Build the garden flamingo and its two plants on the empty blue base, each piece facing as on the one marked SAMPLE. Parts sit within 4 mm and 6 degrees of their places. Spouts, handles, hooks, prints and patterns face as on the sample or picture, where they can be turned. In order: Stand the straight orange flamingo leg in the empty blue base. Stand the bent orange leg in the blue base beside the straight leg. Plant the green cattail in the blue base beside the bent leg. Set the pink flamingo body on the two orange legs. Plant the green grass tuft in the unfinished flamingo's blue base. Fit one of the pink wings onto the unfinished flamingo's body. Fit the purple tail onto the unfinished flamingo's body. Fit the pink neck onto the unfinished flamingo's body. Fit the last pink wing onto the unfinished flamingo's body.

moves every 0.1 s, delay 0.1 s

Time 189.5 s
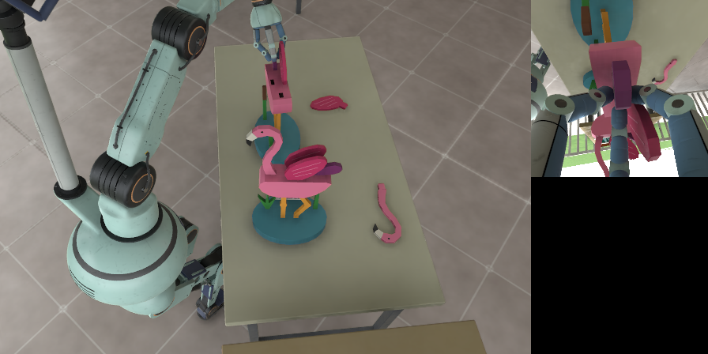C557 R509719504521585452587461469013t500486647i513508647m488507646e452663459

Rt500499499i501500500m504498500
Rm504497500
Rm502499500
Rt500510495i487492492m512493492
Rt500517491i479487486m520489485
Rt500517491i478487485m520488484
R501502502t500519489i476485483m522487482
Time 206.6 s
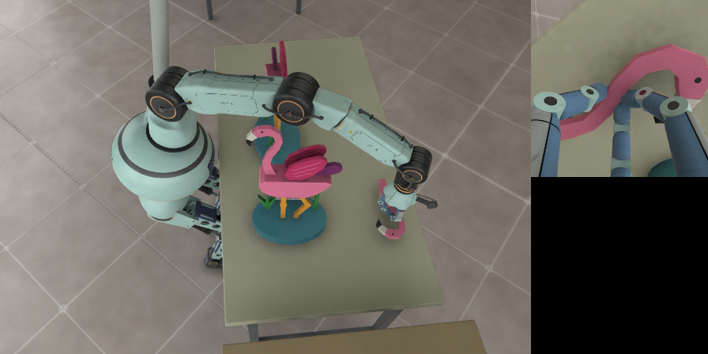C557 R597787405500600500415500447010t500478647i508506644m495506646e521695436

R503480500501495496500t500521490i486488490m515482486
R505473501501491492500
R505471502501488489500i486488490
R505471502501487487500i487488490m515482486
R505472501500487487500
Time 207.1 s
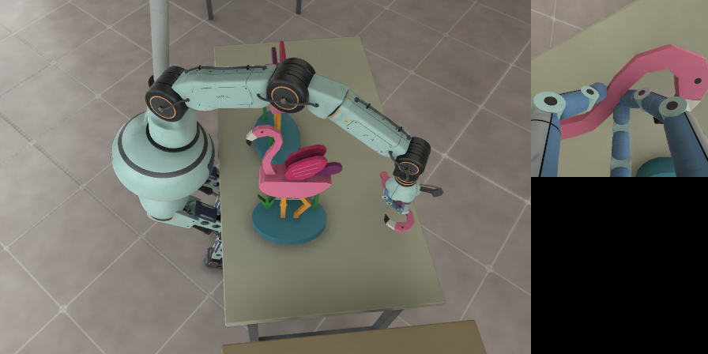C557 R600773405516599502427513433009t500477647i507505644m496505645e516680437

R504473501498487487500
R503473501497487486500
R501472501497487486500
R500472500496488486500
R501471500495488486500t500522489i488488490m514482486
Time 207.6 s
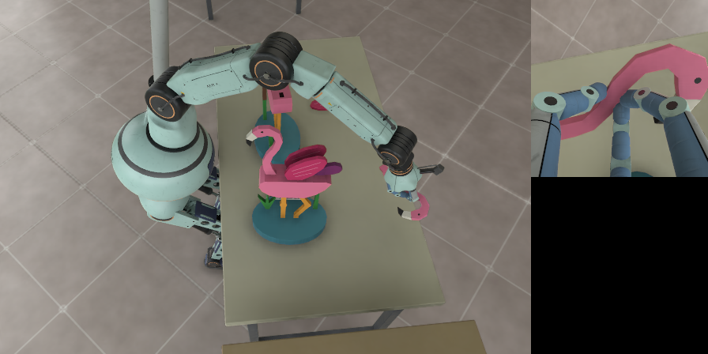C557 R602759406538593503448523418009t500477647i507505644m496505645e509667439

R502469500495488486500
R504467501495488486500
R506466502495488486500
R508465504496488486500i489488491m513481487
R510464506497487485500
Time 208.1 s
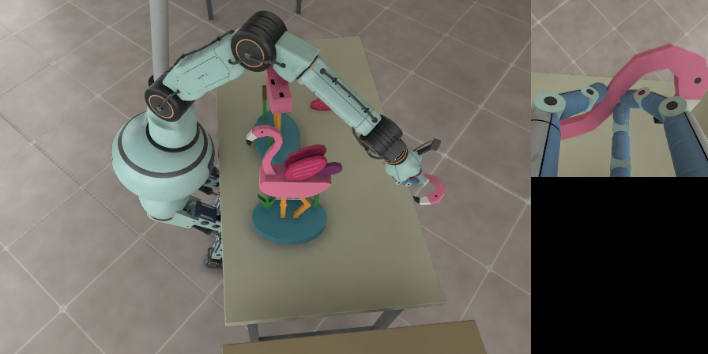C557 R605739407562578505477524406009t500477647i507505644m496505645e498654442

R511463507497487485500
R512462507497487485500
R509462508497487486500
R506462508496488486500
R502462507495488486500i490489492
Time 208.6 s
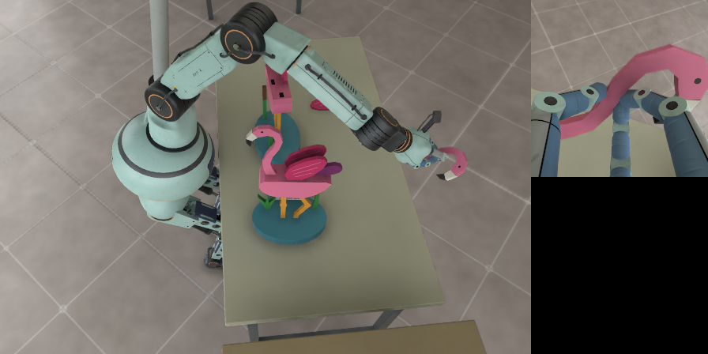C557 R611718411578561517506519402009t500477647i507505644m495505645e493649443

R498464507494487486500
R493466507492487487500
R487468506491488487500m512480487
R482471507492488488500
R480475507492489489500i491489493
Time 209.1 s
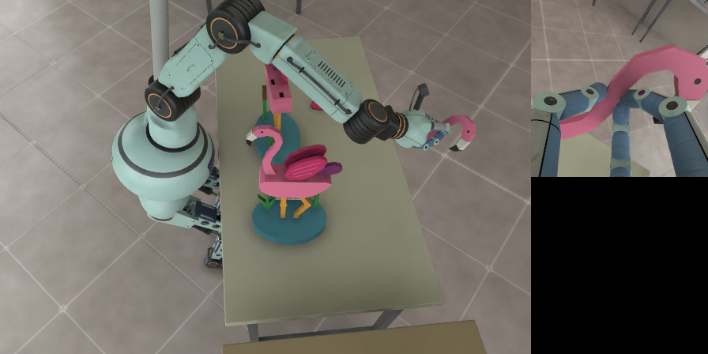C557 R606699415585545528531500405009t500477647i507505644m495505646e485643445

R483483506493491491500
R487490505495493494500
R492495502498496497500
hold
hold
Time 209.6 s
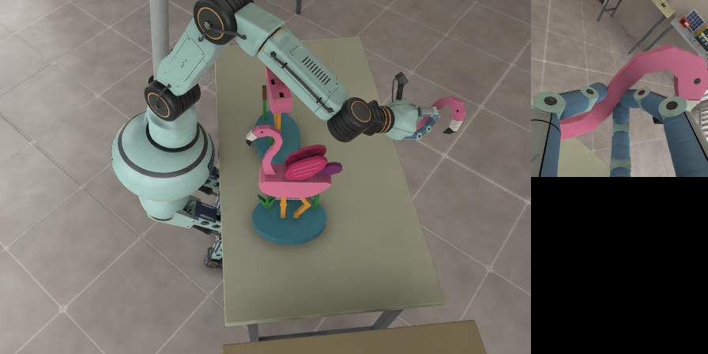C557 R600694418586539533540489409009t500477647i507505644m495505646e481640446

Rt500523488i492488493
hold
B499502499
B497505497
B494509494
B492513492
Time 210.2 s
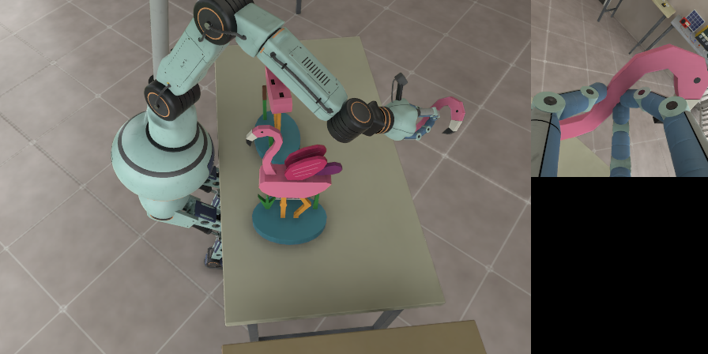C557 R599694418586539533540490409009t500477647i508505644m495505645e480640448

B490518490
B489521488
B487524486
Rt499523488i493488494m512481488 B485527484
B483530483
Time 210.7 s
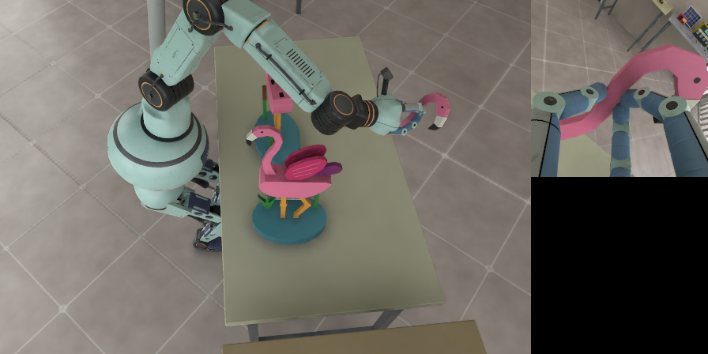C557 R590694422587539529536490407009t500477647i508505644m495505645e472640458

B482532481
R500500501499500500500 B481534479
B481536478
B480538478
B479538478
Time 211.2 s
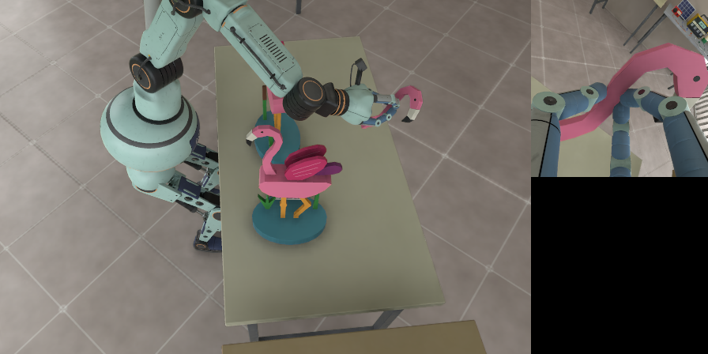C557 R576694429589539522529489405009t500477647i508504645m496505646e460640474

B479538478
B479538478
Rt499524488i493487493m511481488 B480538478
B480538478
B480536478
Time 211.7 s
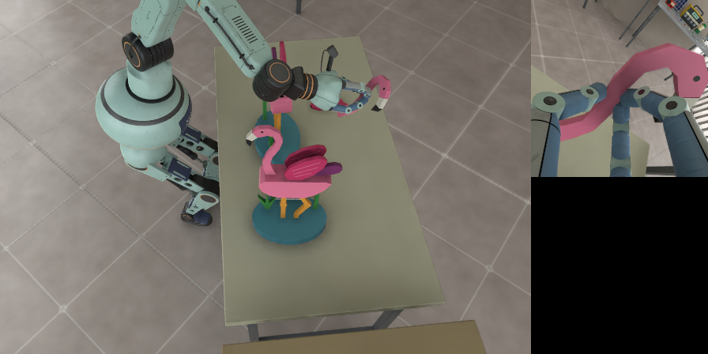C557 R560694439591539515520489403009t500477647i508504645m496505646e449640494

R500500499 B481535479
B482532481
B483530482
B485528484
B487525486
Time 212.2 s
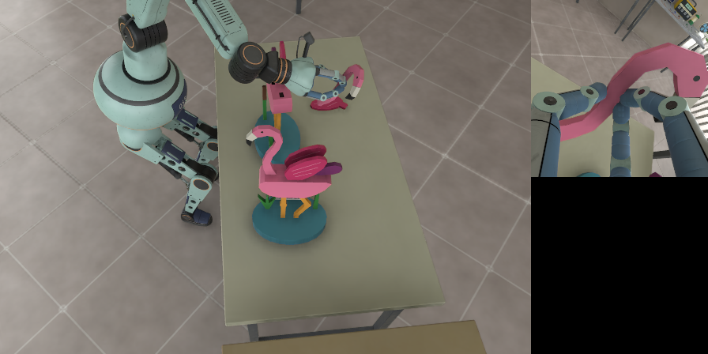C557 R547694448592539508513489401009t500477647i508504645m496505646e440640511

B488521487
B490518489
Rt499524487i494487493m511482488 B492514492
B494510494
B496507496
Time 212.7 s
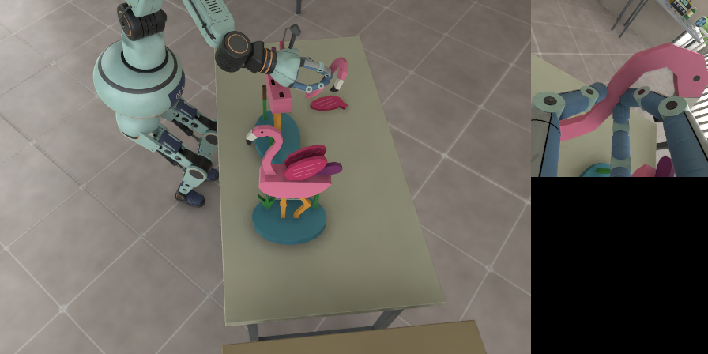C557 R540694454592539504509489401009t500477647i508504645m496505646e437640520

hold
hold
hold
hold
hold
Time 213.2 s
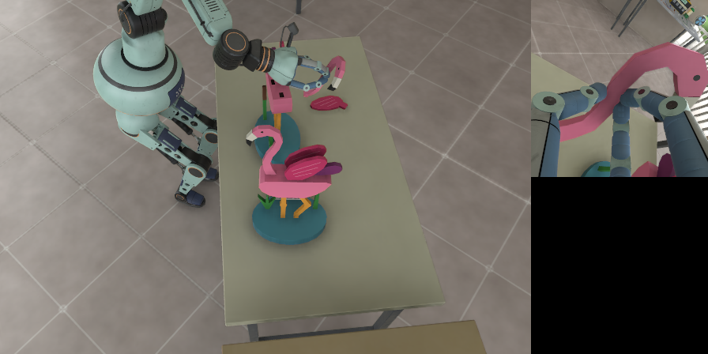C557 R540694455592539503508489401009t500477647i508504645m496505646e436640521

R495497504498498498500
R490495507496496497500
R482493512493493494500
R475492517491491491500
R471493519490491489500
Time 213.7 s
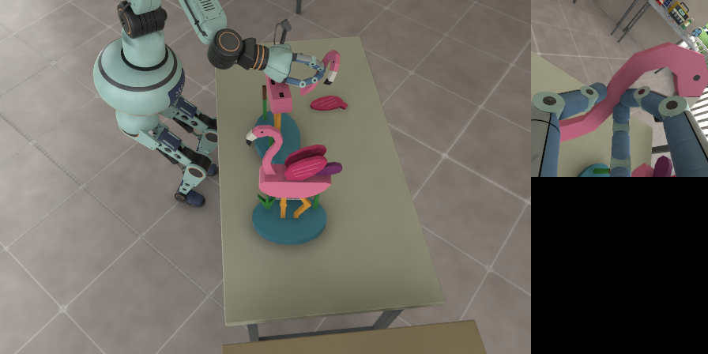C557 R534692459594533508515480403009t500477647i508504645m496505646e433638524

R470494519490492488500
R469495519491494487500
R469498517491495486500
R470502515491497486500
R474507513491498488500
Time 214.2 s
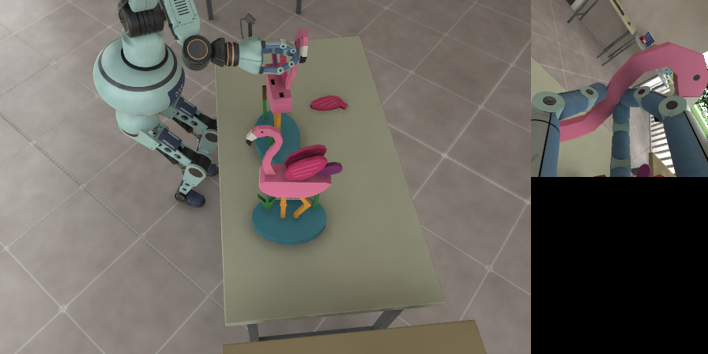C557 R518689470598513514518458411009t500477647i508504645m496505646e427634529

R484513508494499492500
R494516504
R499511501
hold
hold
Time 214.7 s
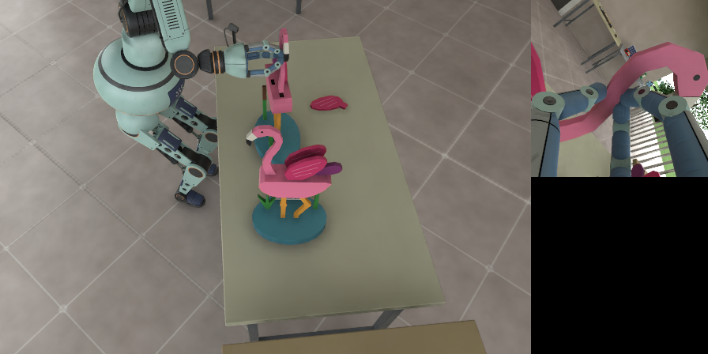C557 R512694473599505514515450415009t500477647i508504645m496505646e428635526

hold
R500503498501500499500
R500506497
R500507497501500499500
R500506498
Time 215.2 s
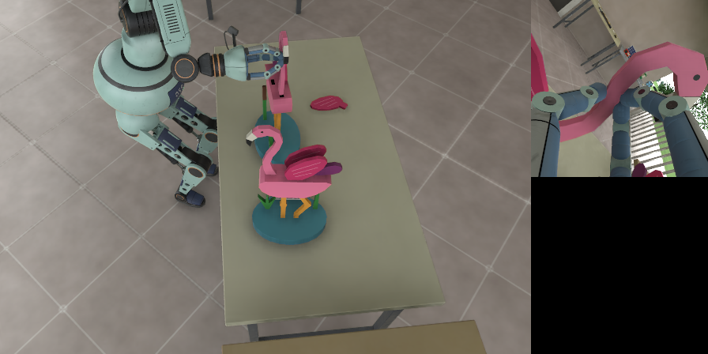C557 R512696472599503515514451414009t500477647i508504645m496505646e429636524

R500505499
R501505500
R500505500
R500504500
hold
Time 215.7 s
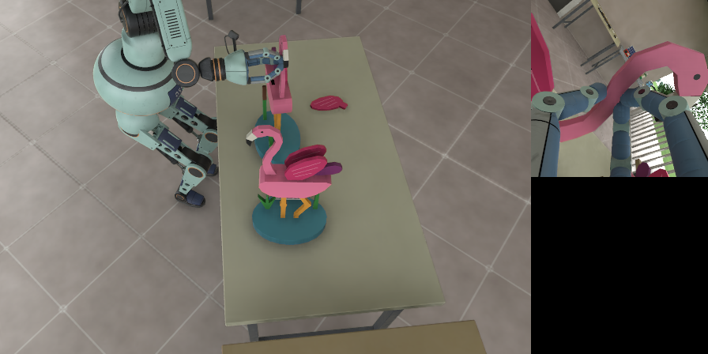C557 R512699472599503515514451414009t500477647i509504645m496505645e429637522

hold
hold
R500502498501500500500t499535477i483482485m519477479
R500502497502500500500t499538473i479480480m523475474
R500502497t499537475i478479479m524475473
R500502497501500500500t499534478m523474473
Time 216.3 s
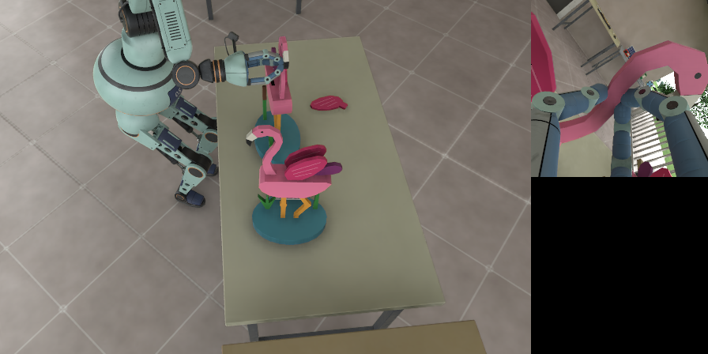C557 R512699471599502515514453413009t500479646i508505645m497506645e430638521

R500502497502500501500
R501503496502500501500
R500503496
R500503497502500500500
R500504497m522473473
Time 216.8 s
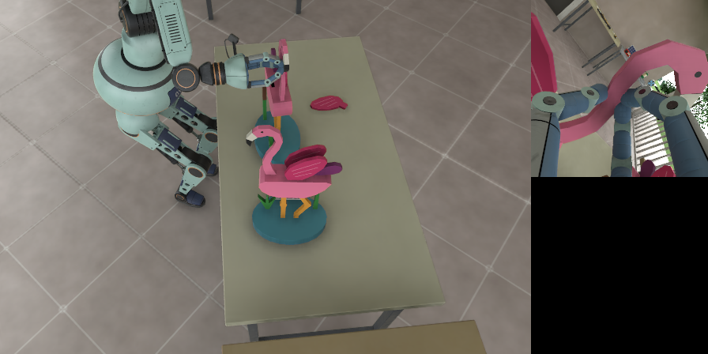C557 R512700470599502515514456411009t500479646i509505645m498506645e430638519

R500505497502500501500
R500505497
R500506498m520472474
R500508498
R501508499
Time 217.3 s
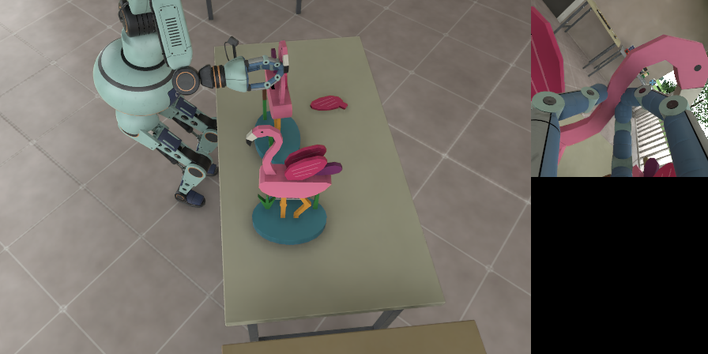C557 R512702469599502515514457411009t500479646i510504645m499506645e431639518

R501509499501501501500i477480479m518472475
R500510499
R500512499t500531482i467483471m528479469
R501513498
R501513498
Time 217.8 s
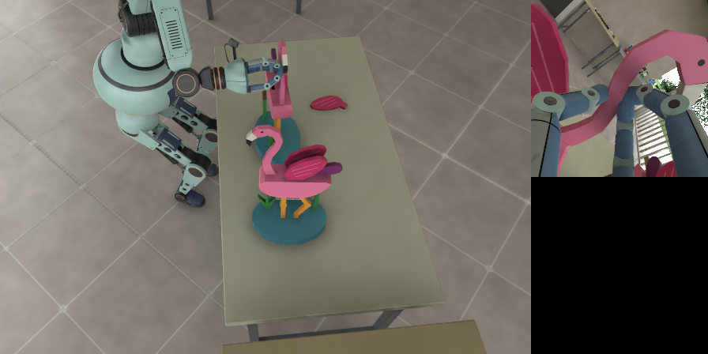C557 R512703469599501514513458410011t500481645i512506646m503508643e432640517

R501513499
Ri464480469m522476471
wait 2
R501509498500500502500
R501509497501500502500
R501509496502500502500
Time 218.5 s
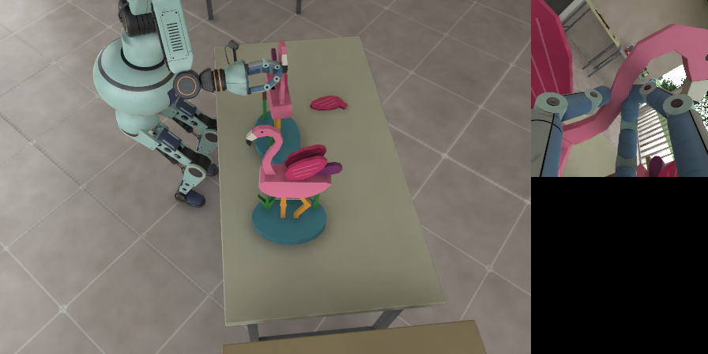C557 R512704469599501515514459410014t500483645i515507647m506509642e432641516

R501508495503500502500
R501508494503500502500
R501508494503501502500
R501508495504501502500
R501507496503500502500
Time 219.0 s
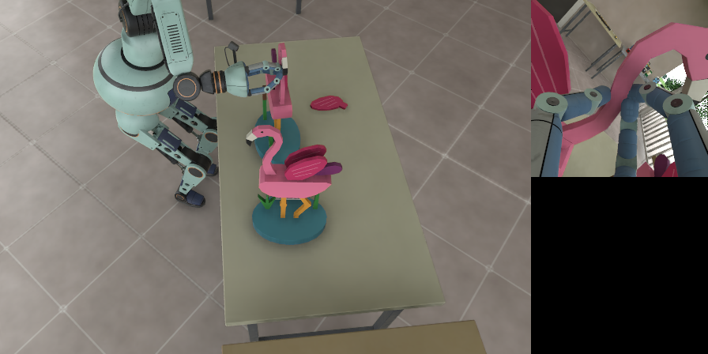C557 R512704467599501515514465407014t500482645i515507646m507509641e432641515

R501507495503500502500
R502506495503500502500
R502505496503500501500
R501505497503500501500
R500505497503501501500
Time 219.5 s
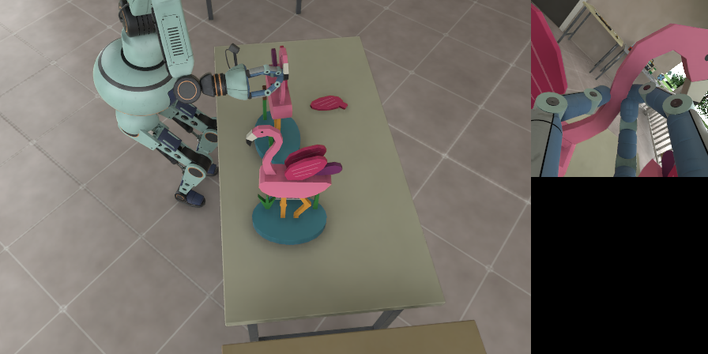C557 R512705465599501515515472405013t500482645i514506646m506508641e432642513

R500505497
R501506498501500501500
R501508499
R500509500
R500509500
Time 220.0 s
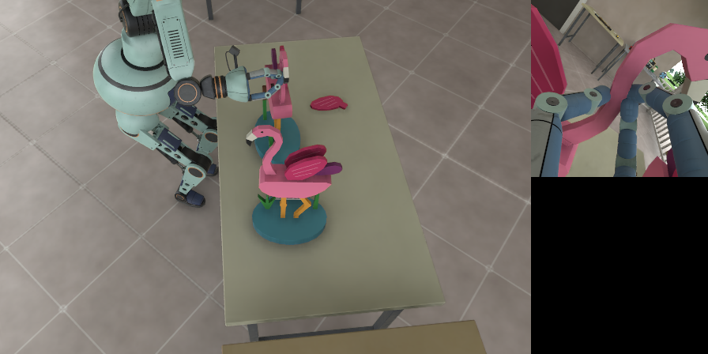C557 R512707464599501515515475404013t500482645i514506646m506508641e433643512

R500509500
R501509500
R501509500
R500510500499500501500
R500511500
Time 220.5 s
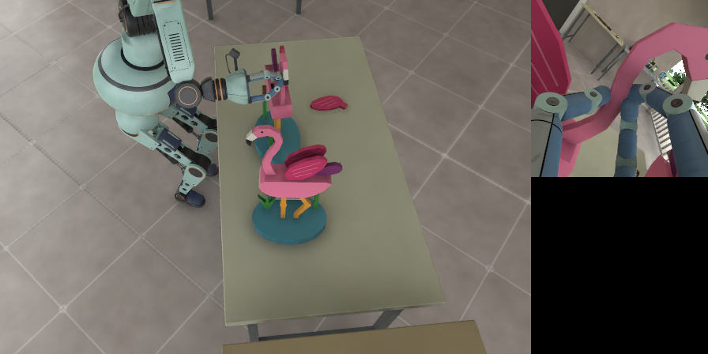C557 R512708465599500515515475404014t500482645i515507647m507509641e433644511

R501510500
hold
Ri462480467m519476474
hold
R501508500498500501500
R501507500496500501500
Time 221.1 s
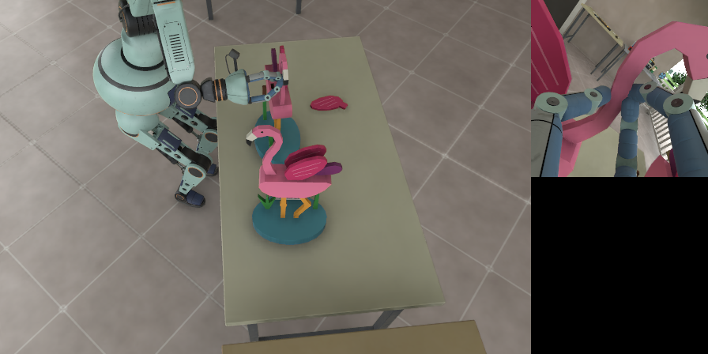C557 R512709465599500515514474405014t500482645i515507647m507509641e434644510

R501506500495500501500
R501505500495500500500
R500503500494500500500
R500502500494500500500
R501501500494500499500
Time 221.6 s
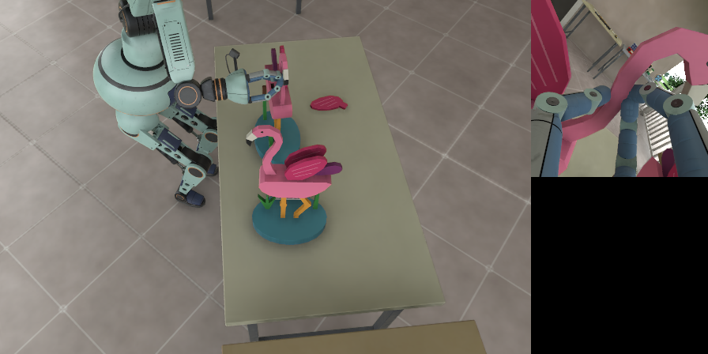C557 R512708465599501515514466407013t500482645i514507646m506509641e433644511

R501500500493500499500
R500499500493500499500
R500498500494500499500
R500497499494500499500i465479469
R500497499495500499500t500523488i472483479m518482481
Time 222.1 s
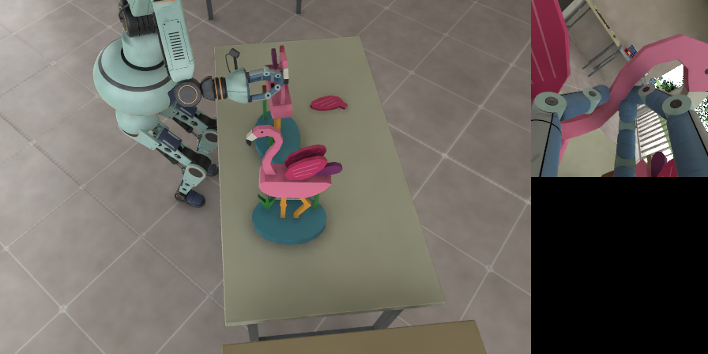C557 R512707465599501515514457411012t500480645i512507646m504507642e433643512

Rt500509497i490494495m507494495
Rt500500499i501501500m500501500
Rt500498499i503502500m498502500
Rt500497499i504503499m496503500
Rt500486500i512508499m476510503
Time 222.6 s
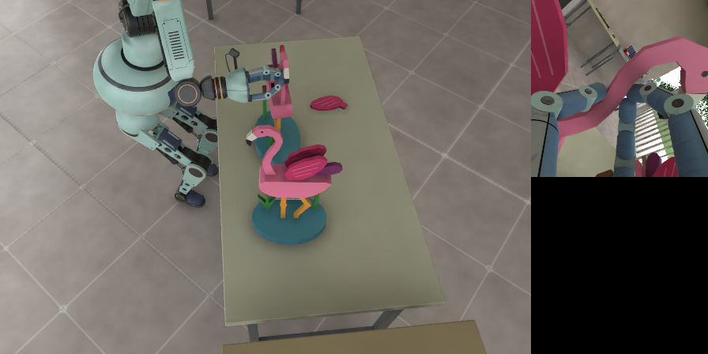C557 R512707465599501515514455412018t500476646i516508647m502509642e433643512

Rt500484501m474508504
Rt500490500m477506503
Rt500501500i505503500m487502501
Rt500506500
Rm497500500
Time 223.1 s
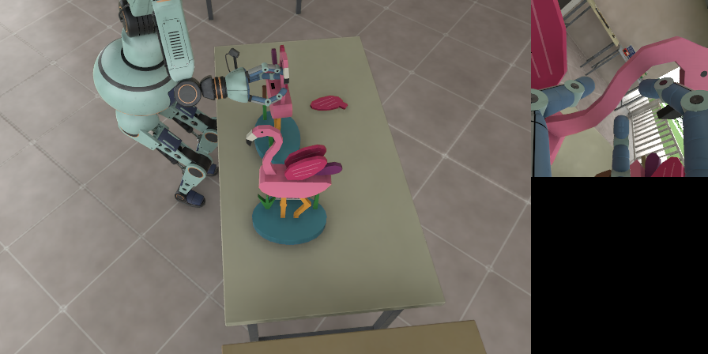C557 R512707465599500515513455412048t500466646i527516646m474516646e433643512

hold
R499500500
R491500498
R481499497t500493500i505503500m493503500
R469499500500499501500t500481500i516509500m483509500
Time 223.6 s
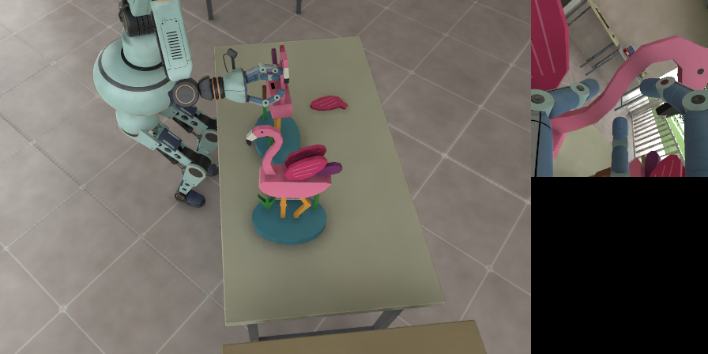C557 R508707464599500515513455412050t500467646i529517646m472517646e431643512

R462499506501497503500t500479500i518510500m481510500
R461497518503495506500i514508500m486508500
R465495532506492509500m493504500
R474493542508489510500
R484492546509487509500
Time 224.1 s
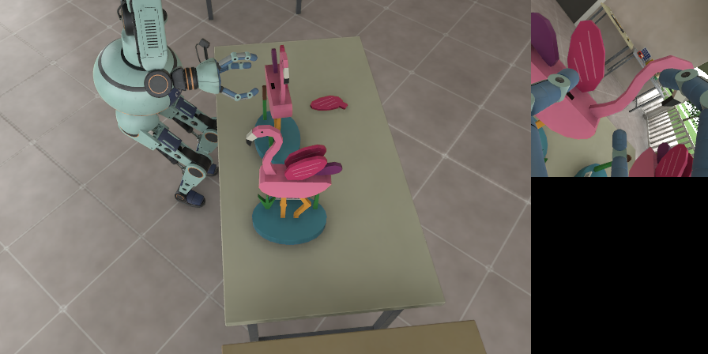C557 R490705477596510526528464411091t500446646i546527647m454527646e424636521

R496491546509485508500
R506489544510484506500
R514487542510483505500
R519486540509482504500
R523486538508483503500
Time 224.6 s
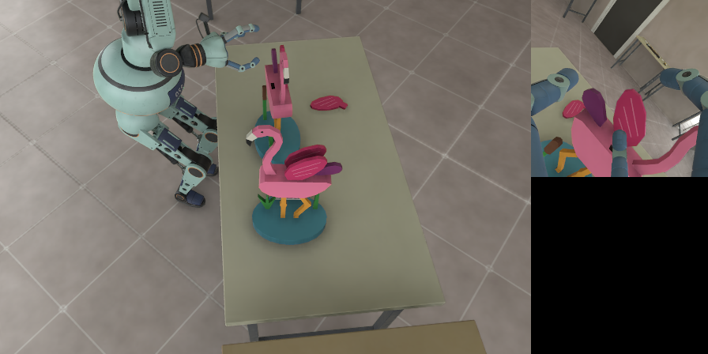C557 R493700499585513551553482417091t500446646i546527647m454527646e424633529

R526486537508483503500
R529486539507483504500
R530488540505483504500
R532492541501483505500
R533498540498485507500
